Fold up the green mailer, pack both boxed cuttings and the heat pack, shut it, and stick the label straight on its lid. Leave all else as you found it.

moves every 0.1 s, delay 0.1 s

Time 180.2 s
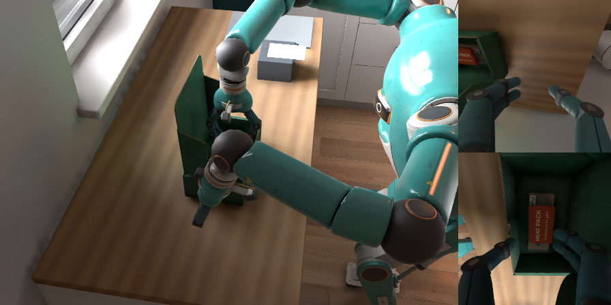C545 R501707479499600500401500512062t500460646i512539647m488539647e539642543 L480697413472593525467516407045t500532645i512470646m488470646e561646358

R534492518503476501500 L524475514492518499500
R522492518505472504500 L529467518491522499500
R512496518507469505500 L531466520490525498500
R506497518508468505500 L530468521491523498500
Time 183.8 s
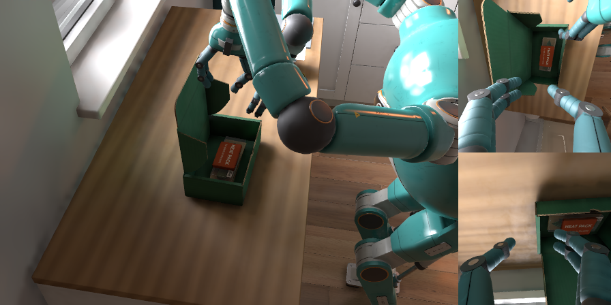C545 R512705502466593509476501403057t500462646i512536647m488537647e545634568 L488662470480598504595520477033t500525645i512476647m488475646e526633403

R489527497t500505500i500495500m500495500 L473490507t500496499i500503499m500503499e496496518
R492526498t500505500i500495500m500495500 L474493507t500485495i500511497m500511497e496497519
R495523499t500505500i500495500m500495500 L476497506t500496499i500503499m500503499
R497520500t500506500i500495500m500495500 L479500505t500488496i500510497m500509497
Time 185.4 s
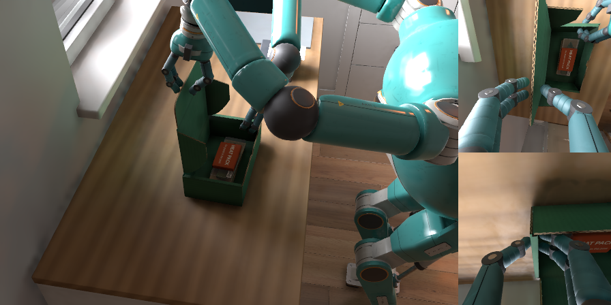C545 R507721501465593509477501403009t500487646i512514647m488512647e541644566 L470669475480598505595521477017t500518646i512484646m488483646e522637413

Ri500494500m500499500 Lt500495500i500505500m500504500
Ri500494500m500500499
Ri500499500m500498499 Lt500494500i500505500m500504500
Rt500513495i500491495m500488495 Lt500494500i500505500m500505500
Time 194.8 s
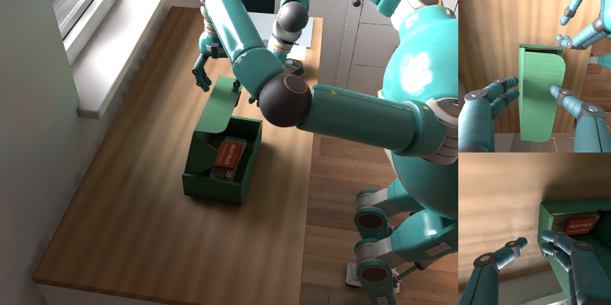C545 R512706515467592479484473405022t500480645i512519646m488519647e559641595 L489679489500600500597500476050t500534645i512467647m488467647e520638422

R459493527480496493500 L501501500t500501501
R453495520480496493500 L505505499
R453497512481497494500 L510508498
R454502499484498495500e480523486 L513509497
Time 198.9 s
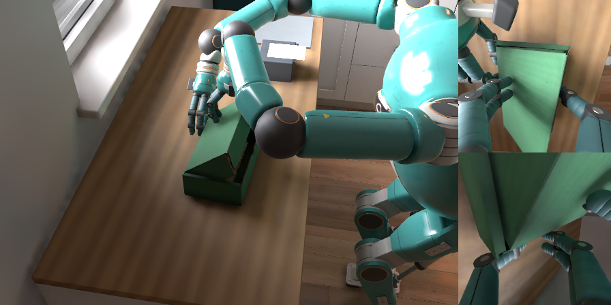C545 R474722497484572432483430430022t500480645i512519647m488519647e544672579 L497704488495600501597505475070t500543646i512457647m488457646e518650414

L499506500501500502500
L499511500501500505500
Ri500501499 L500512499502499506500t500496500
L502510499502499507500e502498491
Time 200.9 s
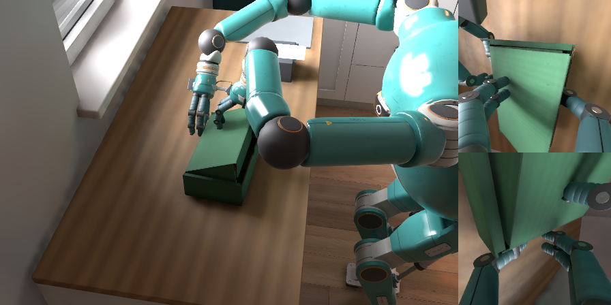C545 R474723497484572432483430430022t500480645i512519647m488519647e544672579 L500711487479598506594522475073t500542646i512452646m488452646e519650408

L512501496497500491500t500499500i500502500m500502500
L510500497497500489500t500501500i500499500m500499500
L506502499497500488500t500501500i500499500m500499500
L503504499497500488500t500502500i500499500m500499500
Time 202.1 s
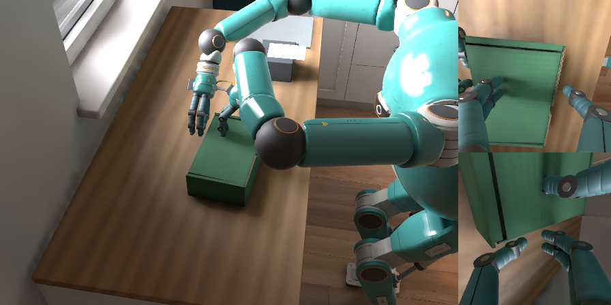C545 R474722497484572432483430430022t500480645i512519647m488519647e544672579 L505714486498600500597502475096t500556646i512442647m488443647e518653411

Lm500503500
Lm500503500
Re501505499
Re503516499
Re503522498 Lm500501500
Re502524497 Lm500499500
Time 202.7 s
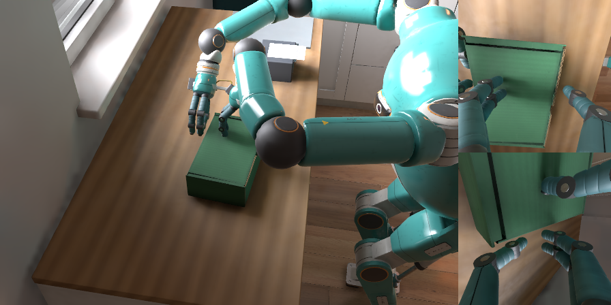C545 R474722497484572432483430430022t500480645i512519647m488519647e545678579 L505714486498600501597502475095t500556646i512442647m488446647e518653411

Re503524496
Re503524494
Re503524492 Li500498500
Re503524491 Lm500499500
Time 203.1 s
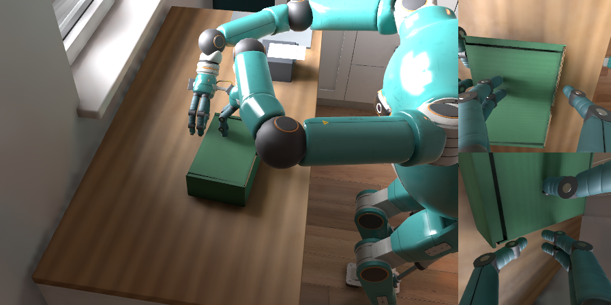C545 R474722497484572432483430430022t500480645i512519647m488519647e546688576 L505714486498600501597502475095t500556646i512441647m488446647e518653411

Re503524489
Re503523487
R499501501e503521485
R499497503t500498501i500502500m500502500e502516488 L500500499t500494500i500505500m500506500
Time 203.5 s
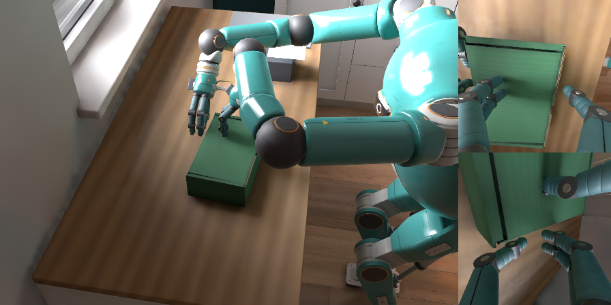C545 R474722496484572432483430430022t500480645i512519647m488519647e547696573 L505714486498600501597502475095t500556646i512441647m488446647e518653411

R499486508e500502497 L499491499t500489500i500511500m500512500
R501475514502501501500m500502500 L497480498502500498500i500512500m500512500
R507465522506501504500 L493472495510500499500t500494500i500512500m500512500
R516462527511501506500 L489474490517499499500t500496500i500512500m500512500
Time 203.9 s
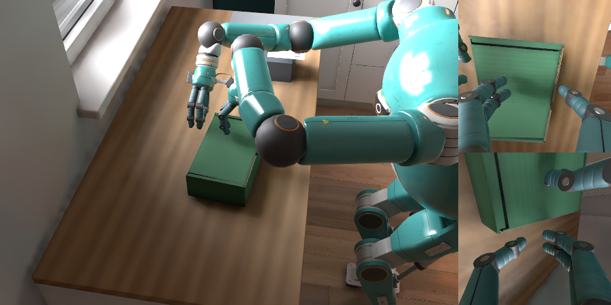C545 R474717500483572433483431430025t500478646i512521647m488520647e547698571 L504710486499600502597501475078t500547646i512450647m488455647e519651410

R523461529514502509500 L484478486523499499500t500497500i500512500m500512500
R527466531515504510500 L483483485525499499500t500495500i500512500m500512500
R527472534514506508500 L486487488520499499500t500493500i500512500m500512500
R527478538509509506500 L491492493513499499500t500489500i500512500m500512500
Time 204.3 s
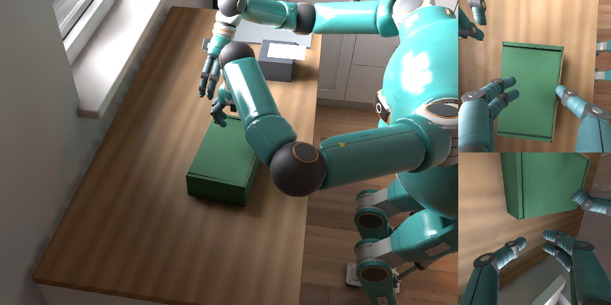C545 R484699515468581451488446417026t500478646i512521647m488521647e552688588 L497699480500593536597508478057t500541646i512466647m488470647e527654388

R527487543502514503500 L495497497t500488500i500512500m500505500
R527494546497519500500 L499499500502500500500t500487500i500511500m500505500
R527497548495521500500 Lt500487500i500505500m500504500
R527498548495521500500 L500500500t500497499i500502499m500503499
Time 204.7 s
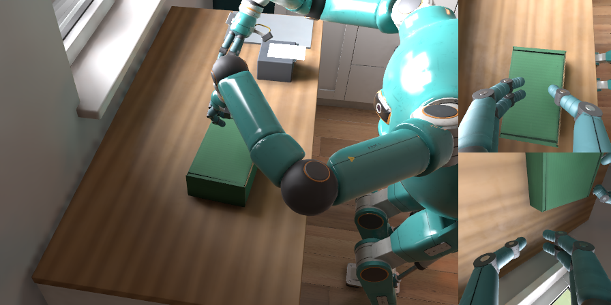C545 R495694534455581462470447421026t500478646i512521647m488521647e567688604 L496698479501590544597510479031t500527646i512479647m488479647e528655386

R527498547494520500500 Lt500488496i500510497m500511497
R526498548494520500500 Lt500497499i500502500m500501500
R526498548495520500500 Lt500489497i500507498m500506498
R526498547495520500500 Lt500502501i500497501m500496501
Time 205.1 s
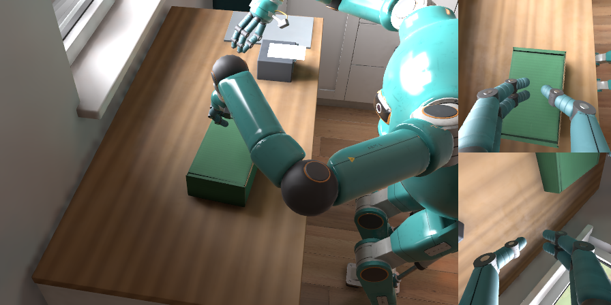C545 R505693553445578470451441436026t500478646i512521647m488521647e583687615 L496698479501590544597510479016t500518644i512485645m488486645e528655386

R527498548495521500500 Lt500502502
R527498548495521500500e548503511 Lt500504502
R526498548495521500500e542511505 Lm500498501
R526498549495521500500e537516501
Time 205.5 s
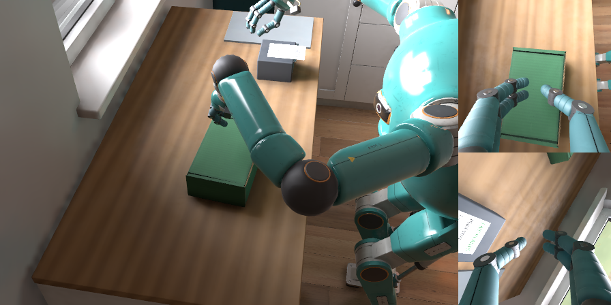C545 R518692577436575484434436462026t500478646i512521647m488521647e609688623 L496698479501590544597510479020t500519645i512482646m488482646e528655386

R526498548495521500500
R527499548495521500500
R527499548495521500500
R527501546495521501500
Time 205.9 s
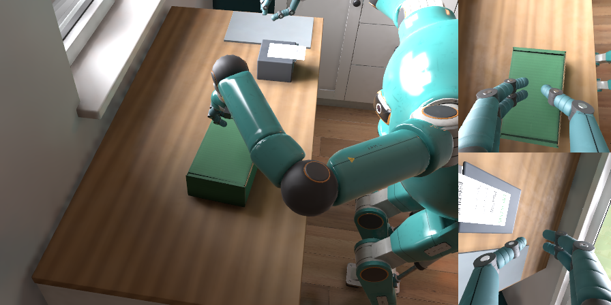C545 R528690595433574496427433486026t500478646i512521647m488521647e620694622 L496698479501590544597510479020t500519645i512482646m488482647e528655386

R528506539496519504500
R529514528498514510500
R530523514501507519500e557552459
R531528504504503525500e574554440
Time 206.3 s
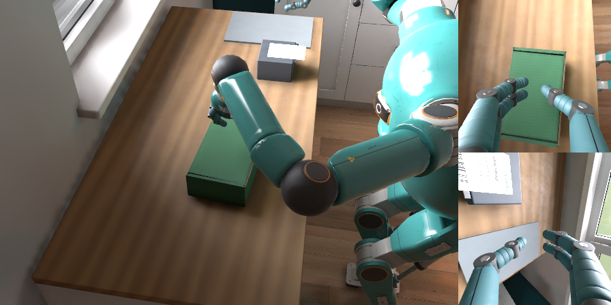C545 R541694613426566511435425510026t500478646i512521647m488521647e640712611 L495698479501590544597509479020t500519645i512482646m488482647e528655386

R528524499505501524500e563547432
R522519498504501519500e541538434
R511511498502501511500
R503505499
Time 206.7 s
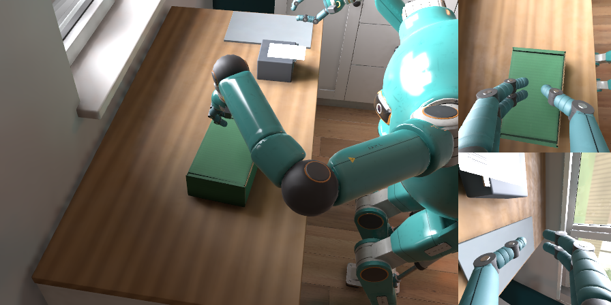C545 R551702613410540515460409506026t500478646i512521647m488521647e659727589 L496698479501590544597510479020t500519645i512482646m488482647e528655386

hold
hold
hold
hold
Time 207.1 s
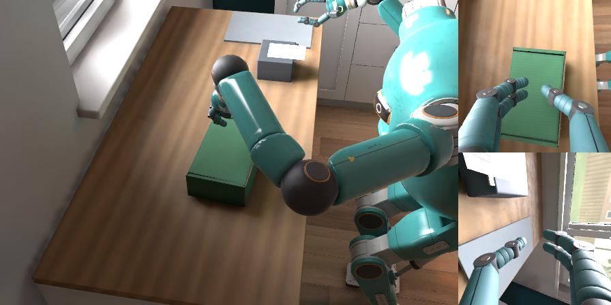C545 R551703612409537515463407506026t500478646i512521647m488521647e660728585 L496698479501590544597510479020t500519645i512482646m488482647e528655386

B499502500
B496506500
B492512500
B487519500
B483525499
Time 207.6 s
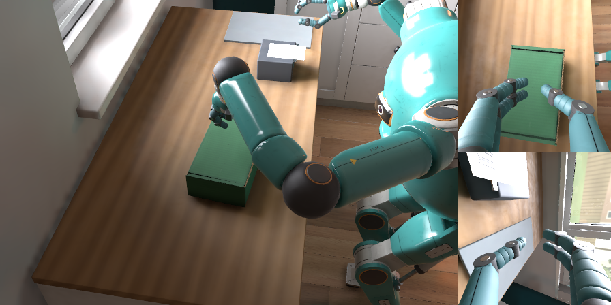C545 R553704609409538515463407506026t500478646i512521647m488521647e663728580 L497698476501590543597509479020t500519645i512482646m488482647e530655381

B480529499
B478532499
B477534499
B477534499
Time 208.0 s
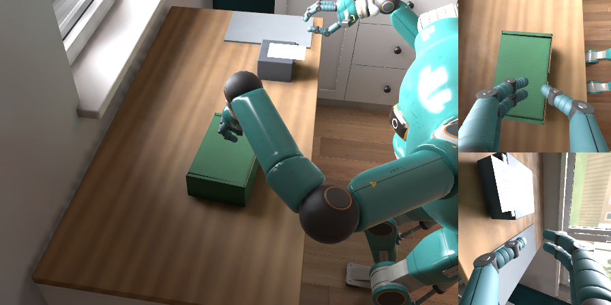C545 R559703597409538515463407506026t500478646i512521647m488521647e668728569 L503698463501590543597509479020t500519645i512482646m488482647e535655370

B478532500
B479530500
B482526500
B486521499
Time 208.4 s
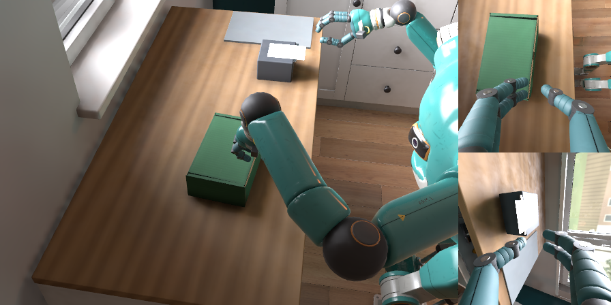C545 R567703579409538515463407506026t500478646i512521647m488521647e677728550 L511698446501590544597510479020t500519645i512482646m488482647e543655351

B490515499
B494508500
hold
hold
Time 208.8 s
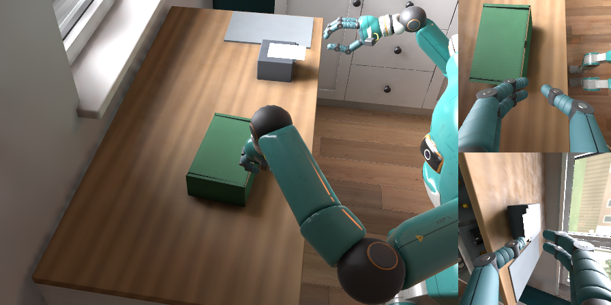C545 R570703573409538516463407506026t500478646i512521647m488521647e679728546 L514698440501590544597510479020t500519645i512482646m488482647e545655347

hold
R500500500
hold
hold
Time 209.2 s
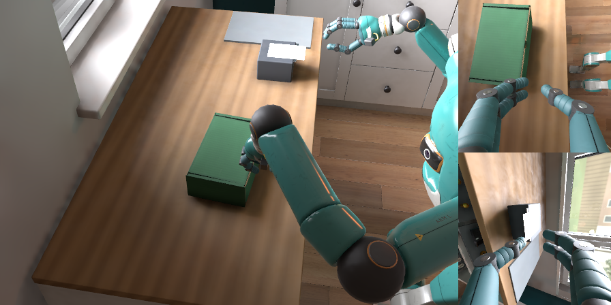C545 R570703573409538515463407506026t500478646i512521647m488521647e679728546 L513698440501590544597510479020t500519645i512482646m488482647e545655347

hold
R494510502501500503500t500504500i500496500m500497500
R487521505501500507500t500505498i500497499m500497499
R481529507502500510500t500513495i500491497m500491497
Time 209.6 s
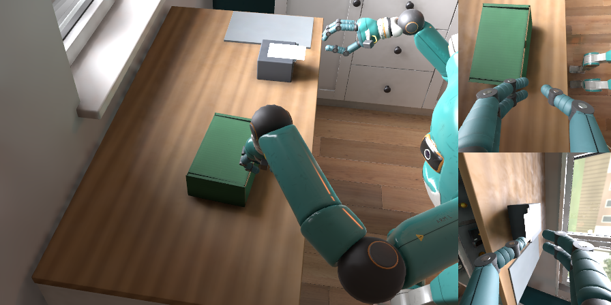C545 R568706574407535516466406506023t500480646i512519647m488520647e679730544 L514698440501590544597510479020t500519645i512482646m488482647e546655347

R478531507502500511500t500503499i500498499m500498499
R480523505501500508500t500507498i500494499m500494499
R484513504501500504500t500497502i500501501m500501501
R486506503t500495502i500502501m500502501
